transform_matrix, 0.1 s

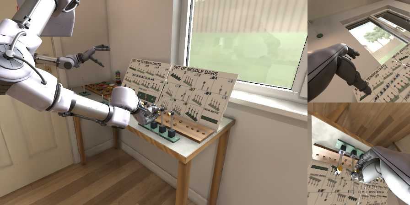R 341 -320 126, 96 29 -4, -14 31 -94, 8, tips 15 35 124, 21 57 125, 5 57 125, -12 43 56, -28 40 52. L 288 257 298, 92 -15 -37, -34 20 -92, 96, tips 15 12 123, 26 -105 124, 5 -106 125, -16 -106 122, -40 -102 103. Base. Camera -16 -919 434, 46 81 -35, 87 -49 1
right matrix: 0.255 -0.137 0.957 0.341 -0.905 0.315 0.286 -0.320 -0.340 -0.939 -0.043 0.126; gripper: 0.008; thumb: 0.015 0.035 0.124; index: 0.021 0.057 0.125; middle: 0.005 0.057 0.125; ring: -0.012 0.043 0.056; little: -0.028 0.040 0.052
left matrix: -0.208 -0.339 0.917 0.288 -0.969 0.202 -0.145 0.257 -0.136 -0.919 -0.370 0.298; gripper: 0.096; thumb: 0.015 0.012 0.123; index: 0.026 -0.105 0.124; middle: 0.005 -0.106 0.125; ring: -0.016 -0.106 0.122; little: -0.040 -0.102 0.103
base: 0.000 0.000 0.000

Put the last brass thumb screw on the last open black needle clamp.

right matrix: 0.263 -0.140 0.955 0.344 -0.903 0.314 0.295 -0.318 -0.340 -0.939 -0.043 0.126; gripper: 0.000; thumb: 0.015 0.045 0.120; index: 0.021 0.053 0.124; middle: 0.005 0.052 0.123; ring: -0.012 0.043 0.055; little: -0.028 0.040 0.051
left matrix: -0.208 -0.341 0.917 0.289 -0.969 0.202 -0.145 0.257 -0.135 -0.918 -0.372 0.299
